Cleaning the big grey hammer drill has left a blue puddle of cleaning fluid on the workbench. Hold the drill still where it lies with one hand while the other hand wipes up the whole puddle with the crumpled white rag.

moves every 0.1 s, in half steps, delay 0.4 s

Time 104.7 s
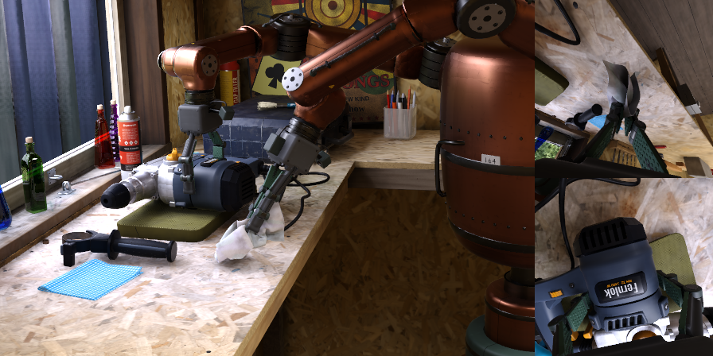C515 R462623721501600502455502411121e513550790 L491625647449584481536500407004e591522629

L503520499
hold
hold
L505502498
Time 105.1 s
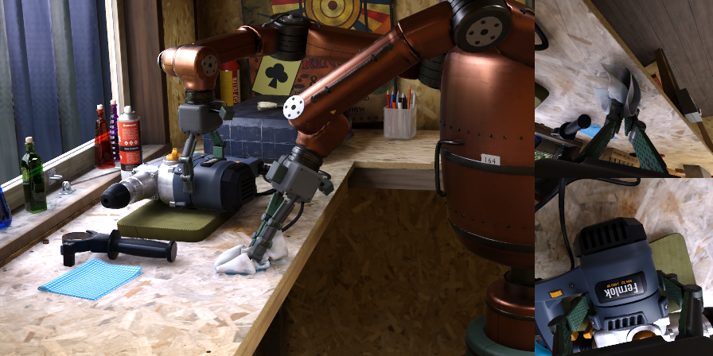C515 R462623721501600502455502411121e513550790 L491637643449584481536500407004e589528628

hold
hold
L504502495
L500502494
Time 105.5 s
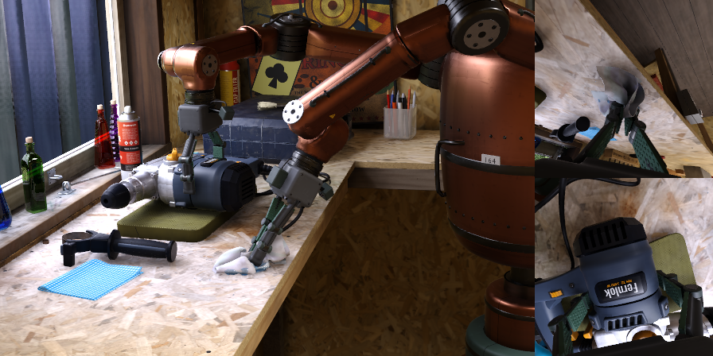C515 R462623721501600502455502411121e513550790 L491638643449584480536500407004e588529628

L494502489
L491502484
L493502480
L501502477
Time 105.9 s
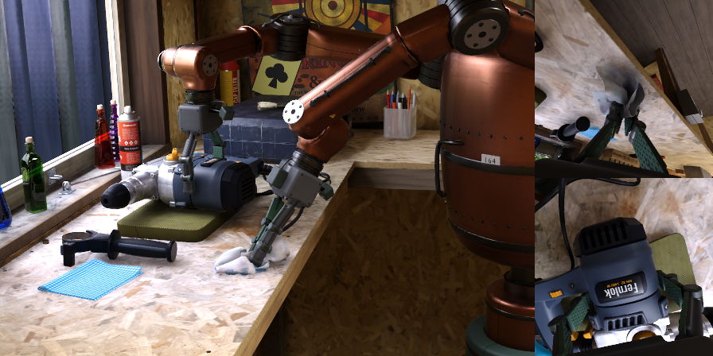C515 R462623721501600502455502411121e513550790 L491638643449584480536500407004e588529628

L510502476
L516502481
L523502486
L523502496
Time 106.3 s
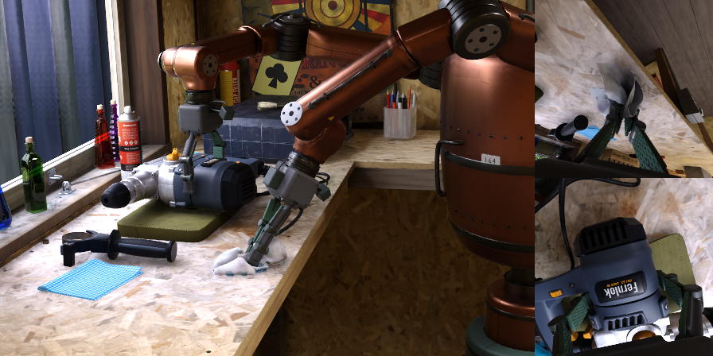C515 R462623721501600501455502411121e513550790 L490638641449584481536500407004e588530627

L524502505
L516502513
L510502519
L499502519
